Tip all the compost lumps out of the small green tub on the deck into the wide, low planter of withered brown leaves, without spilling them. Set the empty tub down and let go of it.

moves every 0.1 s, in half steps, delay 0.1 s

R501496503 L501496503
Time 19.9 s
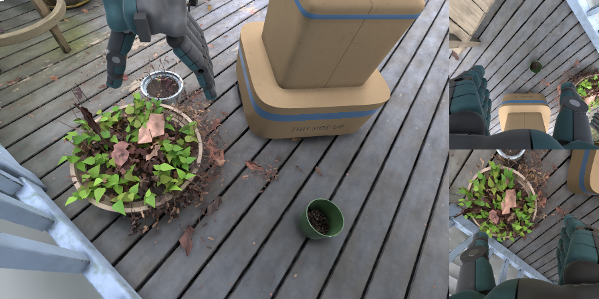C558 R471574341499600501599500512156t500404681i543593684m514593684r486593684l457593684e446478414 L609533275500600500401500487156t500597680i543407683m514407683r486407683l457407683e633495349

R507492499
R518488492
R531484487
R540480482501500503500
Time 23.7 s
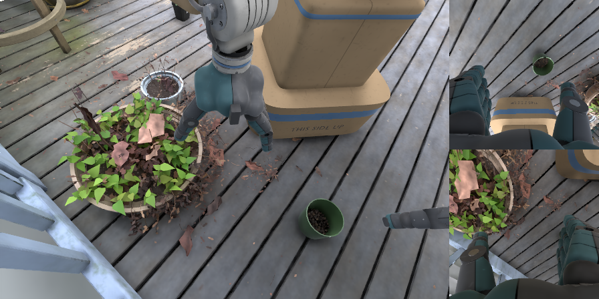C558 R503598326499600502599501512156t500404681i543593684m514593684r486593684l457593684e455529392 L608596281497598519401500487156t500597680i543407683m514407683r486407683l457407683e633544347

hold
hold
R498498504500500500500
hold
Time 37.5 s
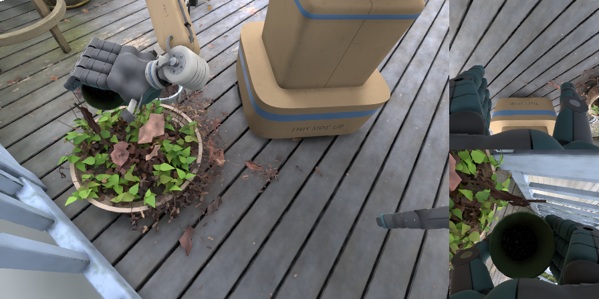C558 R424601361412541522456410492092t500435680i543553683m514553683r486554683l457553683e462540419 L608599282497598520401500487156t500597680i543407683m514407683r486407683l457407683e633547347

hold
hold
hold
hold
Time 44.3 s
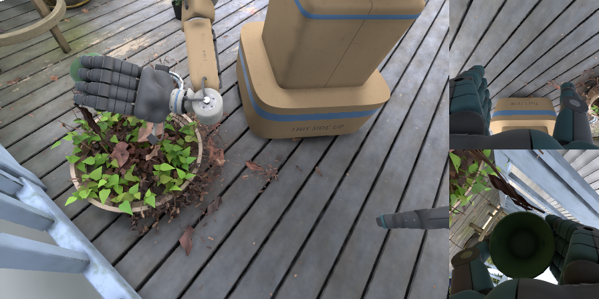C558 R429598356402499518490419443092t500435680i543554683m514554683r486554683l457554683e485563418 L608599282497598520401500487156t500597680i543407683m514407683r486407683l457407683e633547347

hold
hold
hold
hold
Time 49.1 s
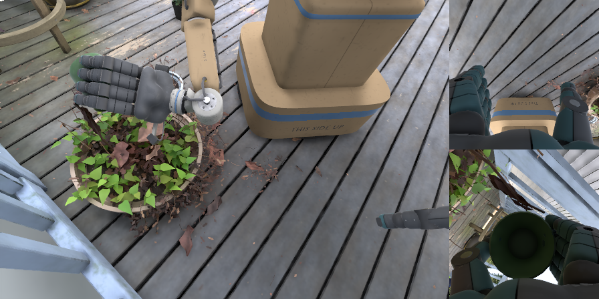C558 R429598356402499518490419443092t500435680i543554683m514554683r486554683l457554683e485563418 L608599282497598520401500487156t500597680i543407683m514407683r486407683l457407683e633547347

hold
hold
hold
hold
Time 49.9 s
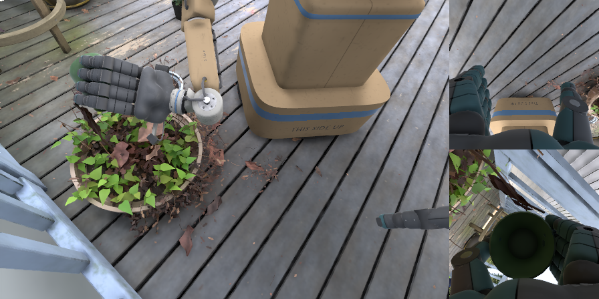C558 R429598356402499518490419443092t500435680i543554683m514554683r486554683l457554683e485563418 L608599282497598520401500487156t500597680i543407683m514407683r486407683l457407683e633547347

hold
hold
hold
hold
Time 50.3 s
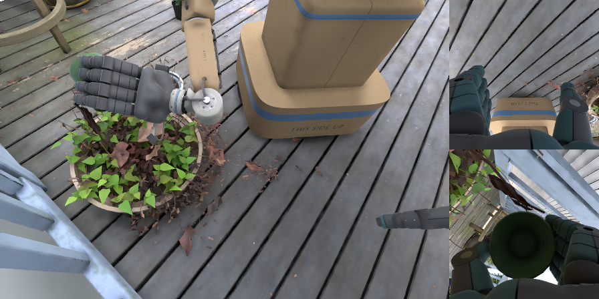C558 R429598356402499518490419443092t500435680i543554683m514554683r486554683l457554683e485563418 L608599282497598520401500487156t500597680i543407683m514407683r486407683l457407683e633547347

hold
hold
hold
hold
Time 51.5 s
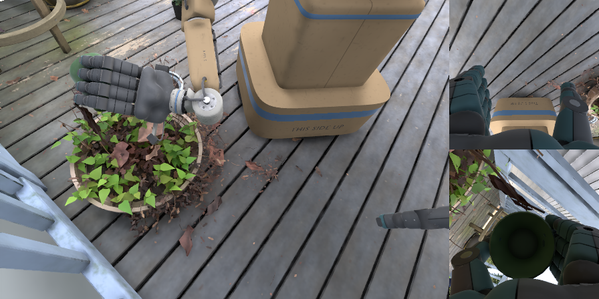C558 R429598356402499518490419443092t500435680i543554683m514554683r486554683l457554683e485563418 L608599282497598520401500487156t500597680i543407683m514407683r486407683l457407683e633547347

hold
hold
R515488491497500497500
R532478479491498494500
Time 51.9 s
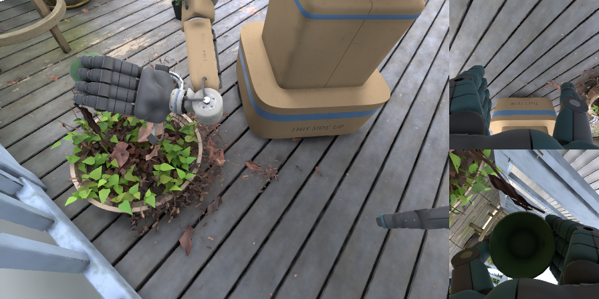C558 R429598356402499518490419443092t500435680i543554683m514554683r486554683l457554683e485563418 L608599282497598520401500487156t500597680i543407683m514407683r486407683l457407683e633547347

R551470465485496490500
R564466459482492486500
R573464454480486485500
R578466452481482484500
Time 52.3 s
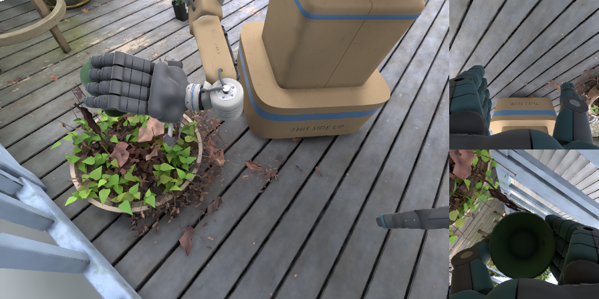C558 R441593347401510513485414452092t500435680i543554683m514554683r486554683l457554683e488565417 L608599282497598520401500487156t500597680i543407683m514407683r486407683l457407683e633547347

R575470453481478484500
R570474455481476484500
R566478460483474482500
R561482462485472483500
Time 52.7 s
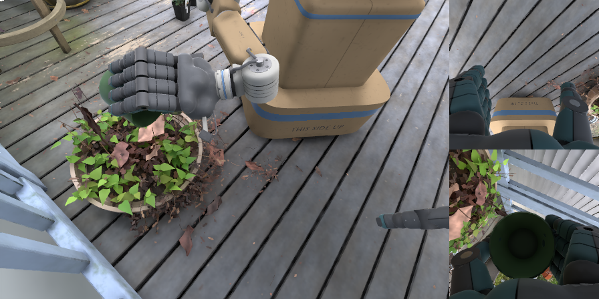C558 R458588337403525494479410462092t500435680i543554683m514554683r486554683l457554683e498569420 L608599282497598520401500487156t500597680i543407683m514407683r486407683l457407683e633547347

R557486465487472484500
R555488466490472483500
R552490467490470483500
R551494469490468483500
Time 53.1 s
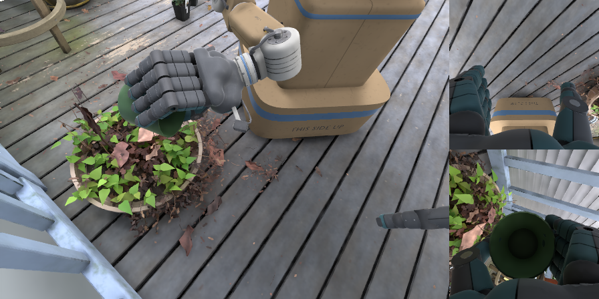C558 R471586328411536472475410465092t500435680i543554683m514554683r486554683l457554683e508571426 L608599282497598520401500487156t500597680i543407683m514407683r486407683l457407683e633547347

R550496473492468482500
R548496472493470480500
R545498473493470480500
R546502471495468481500
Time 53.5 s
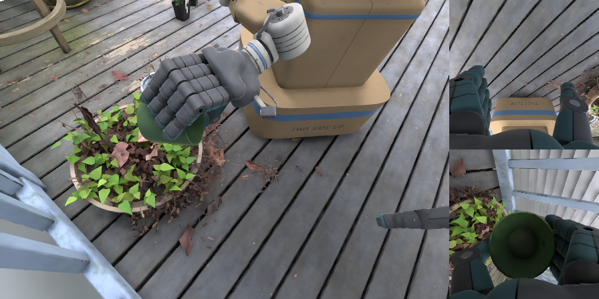C558 R482586322426546451470412464092t500435680i543554683m514554683r486554683l457554683e512570432 L608599282497598520401500487156t500597680i543407683m514407683r486407683l457407683e633547347

R545504473495468481500
R545504473495468481500
R545506475498468480500
R545508473500468478500
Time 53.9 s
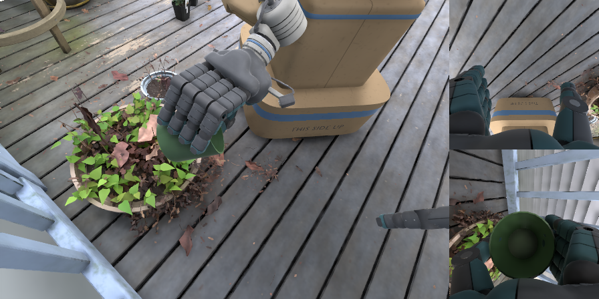C558 R492587315446553434466415459092t500435680i543554683m514554683r486554683l457554683e506567436 L608599282497598520401500487156t500597680i543407683m514407683r486407683l457407683e633547347

R545510475500470478500
R545512475503470477500
R545514473503470477500
R546516471503470476500
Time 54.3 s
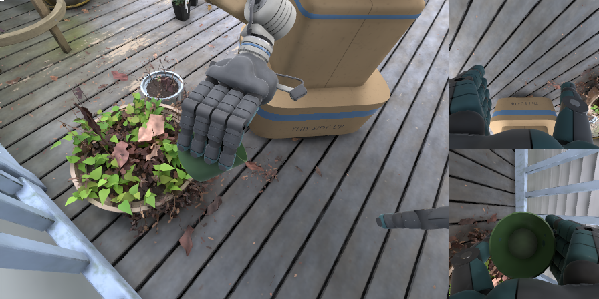C558 R502590309471561426463422450092t500435680i543554683m514554683r486554683l457554683e490560434 L608599282497598520401500487156t500597680i543407683m514407683r486407683l457407683e633547347

R551522471506472474500
R551526469506474474500
R557532467509478471500
R559538466510482470500
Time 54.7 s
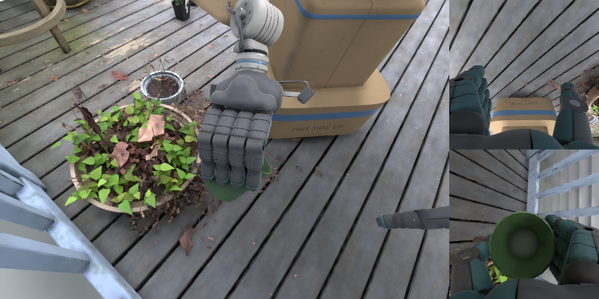C558 R513597302497567426460431440092t500435680i543554683m514554683r486554683l457554683e477555426 L608599282497598520401500487156t500597680i543407683m514407683r486407683l457407683e633547347

R561546462511490468500
R563554461514496465500
R563560463514498465500
R561564467514498465500
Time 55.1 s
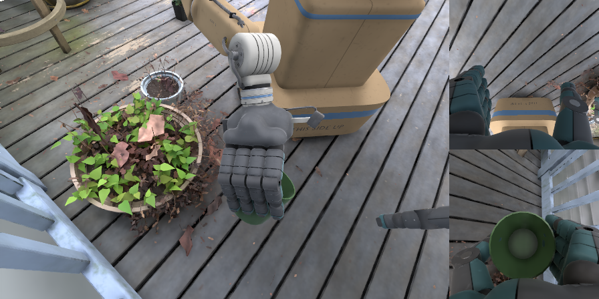C558 R527608294518571432448448432092t500435680i543554683m514554683r486554683l457554683e482561416 L608599282497598520401500487156t500597680i543407683m514407683r486407683l457407683e633547347

R556570469514498467500
R554574468514500467500
R548578472514500467500
R542580476513500469500
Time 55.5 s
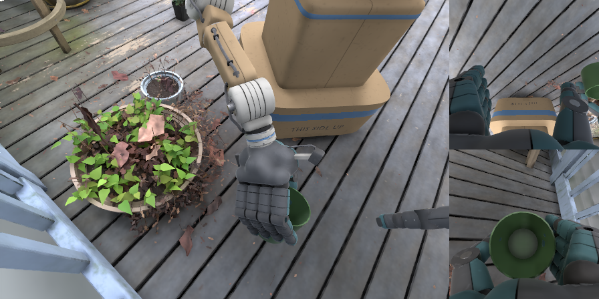C558 R540625287537571440439470427092t500435680i543554683m514554683r486554683l457554683e493569407 L608599282497598520401500487156t500597680i543407683m514407683r486407683l457407683e633547347

R534578481511500472500
R530576484511500474500
R522572488509500478500
R519568490508500481500
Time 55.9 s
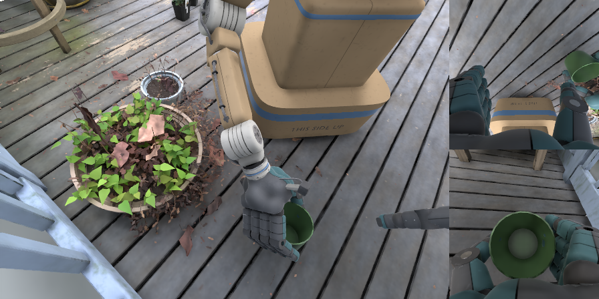C558 R548643282552566446435490425092t500435680i543554683m514554683r486554683l457554683e501573397 L608599282497598520401500487156t500597680i543407683m514407683r486407683l457407683e633547347

R514562493508502486500
R509554495506502491500
R507546499
R504538500
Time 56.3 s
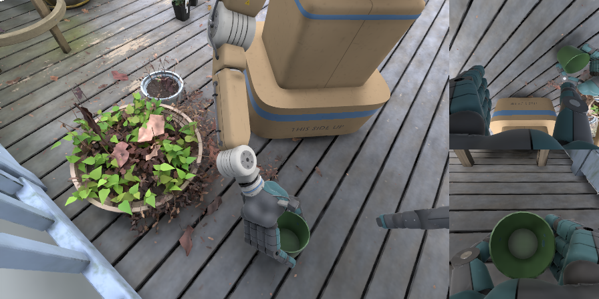C558 R551656281558563449434500425092t500435680i543554683m514554683r486554683l457554683e506574388 L608599282497598520401500487156t500597680i543407683m514407683r486407683l457407683e633547347

R503528499500500500500
R501520498
R499512502
R498508504
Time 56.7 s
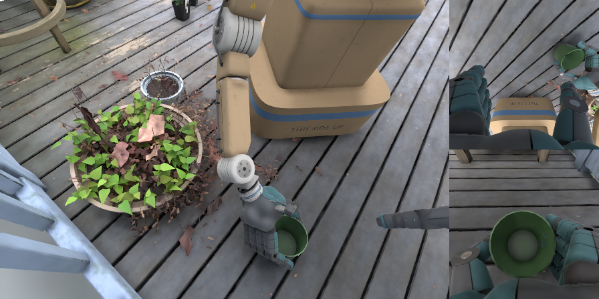C558 R551663280559562448434500425092t500435680i543554683m514554683r486554683l457554683e510574383 L608599282497598520401500487156t500597680i543407683m514407683r486407683l457407683e633547347

hold
hold
hold
hold
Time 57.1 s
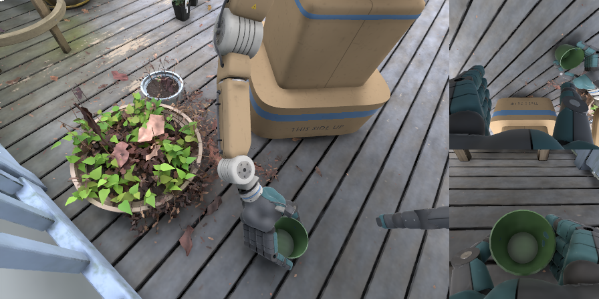C558 R551664280558563449434500425092t500436680i543554683m514554683r486554683l457554683e510574382 L608599282497598520401500487156t500597680i543407683m514407683r486407683l457407683e633547347

hold
hold
hold
R500494500
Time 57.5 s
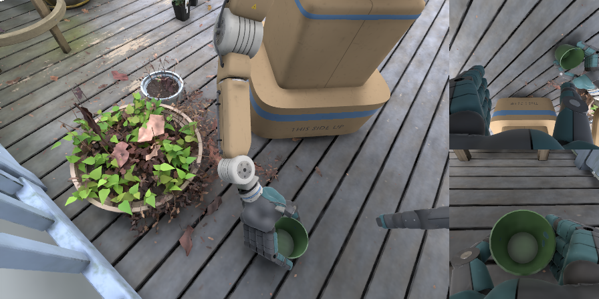C558 R551664280558563449434500425092t500436680i543554683m514554683r486554683l457554683e510574382 L608599282497598520401500487156t500597680i543407683m514407683r486407683l457407683e633547347

hold
hold
hold
hold
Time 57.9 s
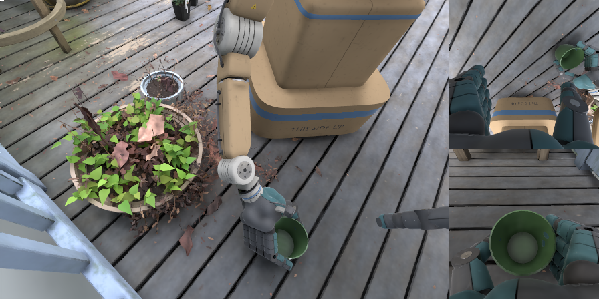C558 R551664280558563449434500425092t500436680i543554683m514554683r486554683l457554683e510574382 L608599282497598520401500487156t500597680i543407683m514407683r486407683l457407683e633547347

R500494500500500500500
hold
hold
hold
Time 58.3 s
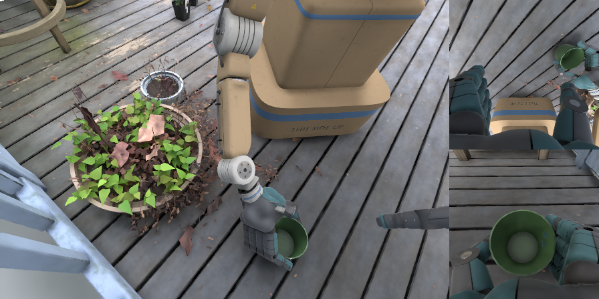C558 R551663280558564449434500425092t500436680i543554683m514554683r486554683l457554683e510574382 L608599282497598520401500487156t500597680i543407683m514407683r486407683l457407683e633547347

R501496503t500509500i500497500m500497500r500497500l500497500
R500498504t500502500i500499500m500499500r500499500l500499500
R500500504t500499500i500501500m500501500r500501500l500501500
Rt500499500i500501500m500501500r500501500l500501500
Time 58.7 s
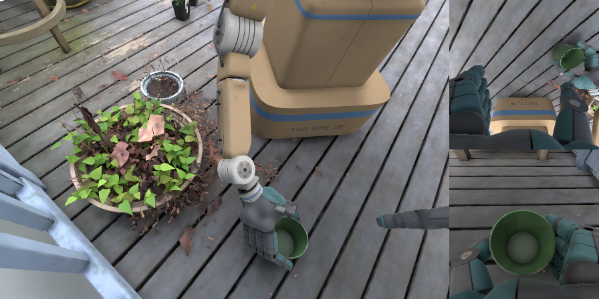C558 R551664280558563449434500425094t500435680i543554683m514554683r486554683l457554683e510574382 L608599282497598520401500487156t500597680i543407683m514407683r486407683l457407683e633547347

Rt500498500i500502500m500502500r500502500l500502500
R499494502t500498500i500503500m500503500r500503500l500503500
Rt500493500i500509500m500510500r500511500l500509500
Rt500488500i500515500m500515500r500516500l500515500
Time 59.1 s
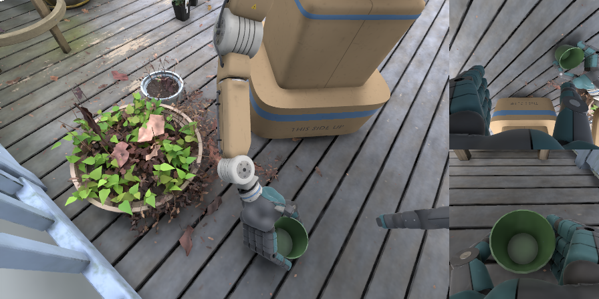C558 R551664281558563449434500425098t500433680i543557683m514557683r486557683l457557683e510574382 L608599282497598520401500487156t500597680i543407683m514407683r486407683l457407683e633547347

Rt500484500i500518500m500518500r500518500l500518500
Rt500483500i500515500m500515500r500515500l500515500
Rt500483501i500513501m500513501r500513501l500513501
Rt500485500i500517500m500517500r500517500l500517500
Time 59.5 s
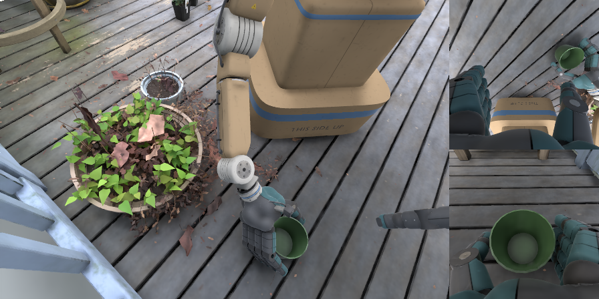C558 R551664281558563449434500425134t500417680i543576684m514576684r486576684l457576684e510574383 L608599282497598520401500487156t500597680i543407683m514407683r486407683l457407683e633547347

Rt500490500i500511501m500511501r500511501l500511501
hold
Ri500505500m500505500r500505500l500505500
Rt500499500i500504499m500504499r500504499l500504499
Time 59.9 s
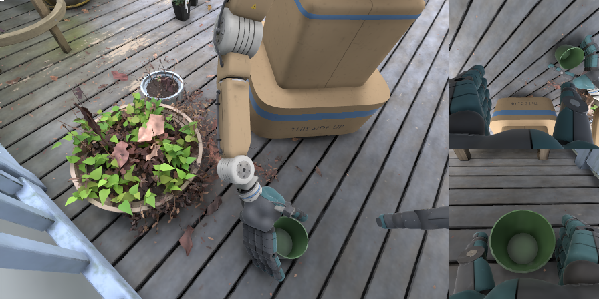C558 R551664281558563449434500425156t500404680i543589684m514589684r486589684l457589684e510574383 L608599282497598520401500487156t500597680i543407683m514407683r486407683l457407683e633547347

hold
R499494502
R497492503
R493488508
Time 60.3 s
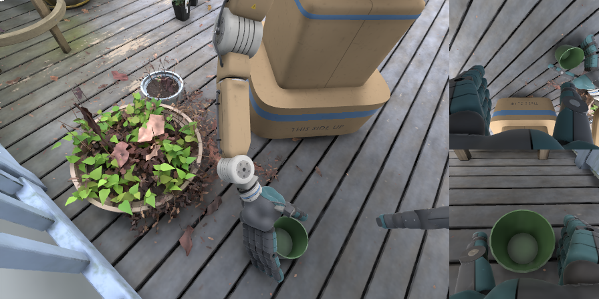C558 R551664281558563449434500425156t500403680i543593684m514593684r486593684l457593684e510574383 L608599282497598520401500487156t500597680i543407683m514407683r486407683l457407683e633547347

R488480514
R481470520
R473460524
R471446525
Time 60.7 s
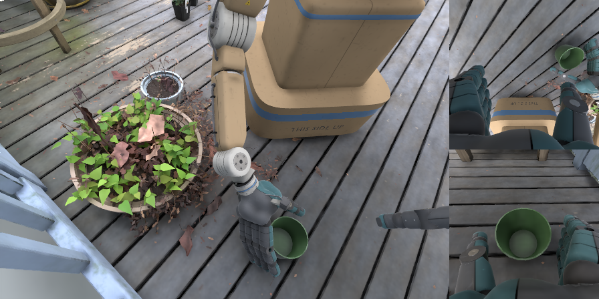C558 R547659284558564449434500425156t500403680i543593683m514593683r486593683l457593683e507574388 L608599282497598520401500487156t500597680i543407683m514407683r486407683l457407683e633547347

R472434525
R472426525
R475422524
R479426520
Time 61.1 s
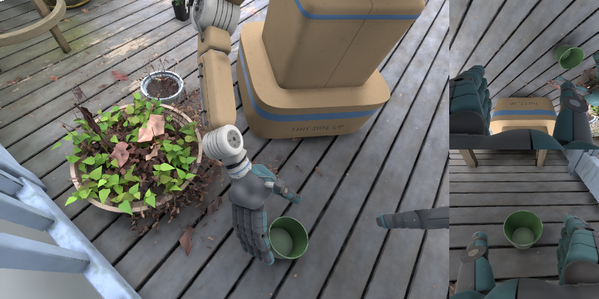C558 R541645290558564449434500425156t500403680i543593683m514593683r486593683l457593683e497571398 L608599282497598520401500487156t500597680i543407683m514407683r486407683l457407683e633547347

R485436516
R488452513
R493468508
R497482503
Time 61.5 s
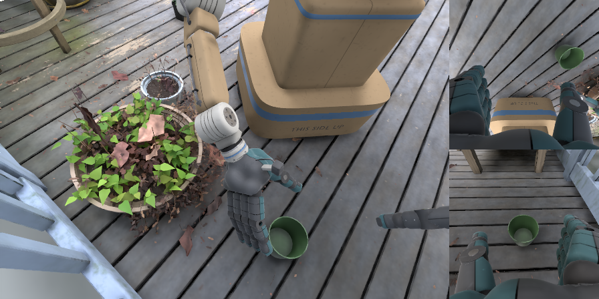C558 R537634293558564449434500425156t500403680i543593683m514593683r486593683l457593683e487566404 L608599282497598520401500487156t500597680i543407683m514407683r486407683l457407683e633547347

hold
hold
hold
hold
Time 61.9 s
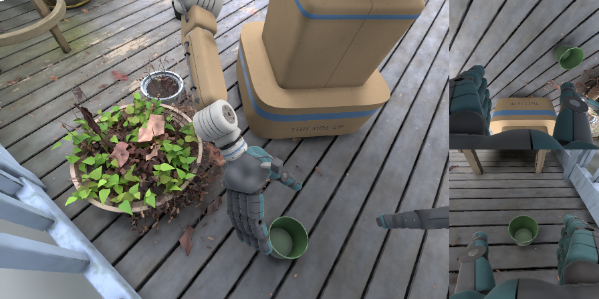C558 R537633293558563449434500425156t500403680i543593683m514593683r486593683l457593683e486565405 L608599282497598520401500487156t500597680i543407683m514407683r486407683l457407683e633547347

hold
R499496502
hold
hold
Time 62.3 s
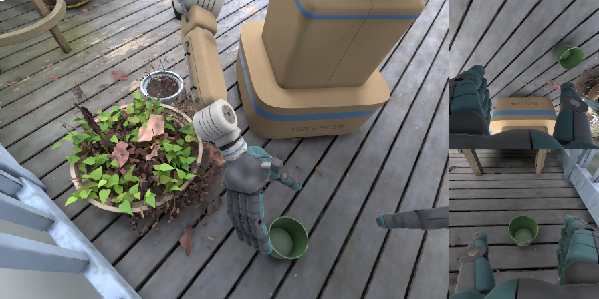C558 R537633293558563449434500425156t500403680i543593683m514593683r486593683l457593683e486565405 L608599282497598520401500487156t500597680i543407683m514407683r486407683l457407683e633547347

hold
hold
hold
hold
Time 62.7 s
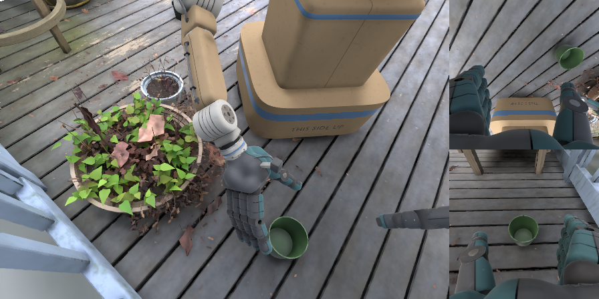C558 R537633293558563449434500425156t500403680i543593683m514593683r486593683l457593683e486565405 L608599282497598520401500487156t500597680i543407683m514407683r486407683l457407683e633547347

hold
hold
hold
hold
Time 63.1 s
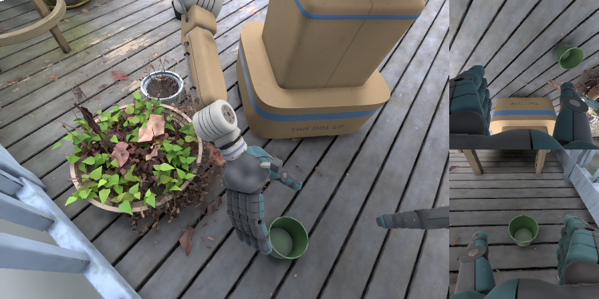C558 R537633293558563449434500425156t500403680i543593683m514593683r486593683l457593683e486565405 L608599282497598520401500487156t500597680i543407683m514407683r486407683l457407683e633547347

hold
hold
hold
hold
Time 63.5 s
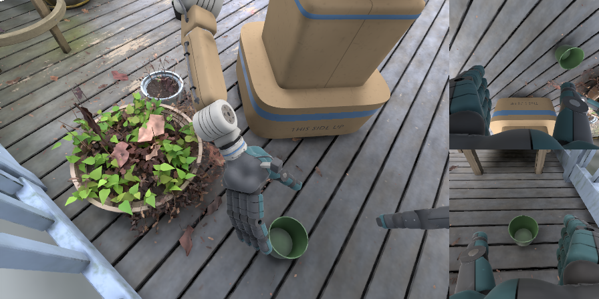C558 R537633293558563449434500425156t500403680i543593683m514593683r486593683l457593683e486565405 L608599282497598520401500487156t500597680i543407683m514407683r486407683l457407683e633547347

hold
hold
hold
hold
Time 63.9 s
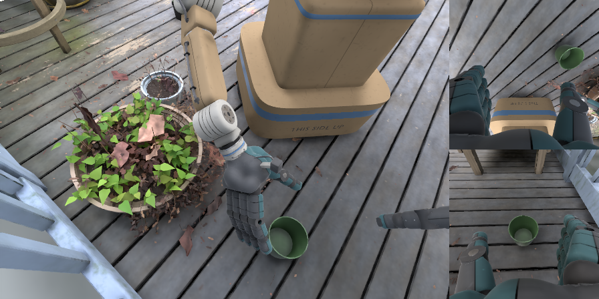C558 R537633293558563449434500425156t500403680i543593683m514593683r486593683l457593683e486565405 L608599282497598520401500487156t500597680i543407683m514407683r486407683l457407683e633547347

hold
hold
hold
hold
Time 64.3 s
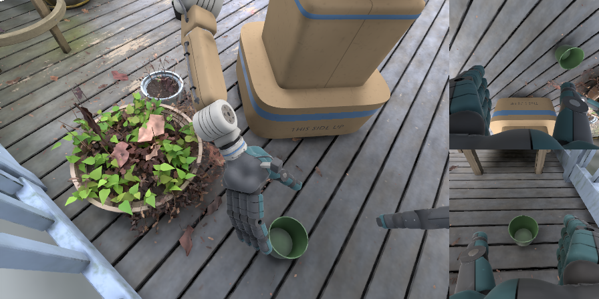C558 R537633293558563449434500425156t500403680i543593683m514593683r486593683l457593683e486565405 L608599282497598520401500487156t500597680i543407683m514407683r486407683l457407683e633547347

hold
hold
hold
hold
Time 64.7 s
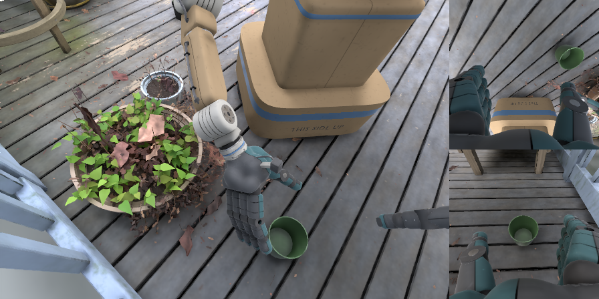C558 R537633293558563449434500425156t500403680i543593683m514593683r486593683l457593683e486565405 L608599282497598520401500487156t500597680i543407683m514407683r486407683l457407683e633547347

hold
hold
hold
hold
